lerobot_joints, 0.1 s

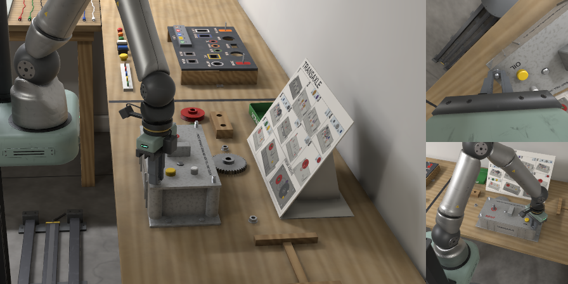R joints 27 26 -27 120 19 38 -32, 321 -328 117, 0 0 -100, 57 82 0, 16. Torso joints 576. Camera 173 -1766 957, 17 87 -46, 99 -16 6
{"j1.pos": 26.6, "j2.pos": 26.3, "j3.pos": -27.0, "j4.pos": 119.9, "j5.pos": 19.4, "j6.pos": 37.7, "j7.pos": -32.2, "grip.pos": 14, "t1.pos": 576.3}

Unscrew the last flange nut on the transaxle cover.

{"j1.pos": 32.9, "j2.pos": 25.1, "j3.pos": -19.5, "j4.pos": 119.7, "j5.pos": 13.9, "j6.pos": 37.1, "j7.pos": -55.9, "grip.pos": 0, "t1.pos": 576.2}
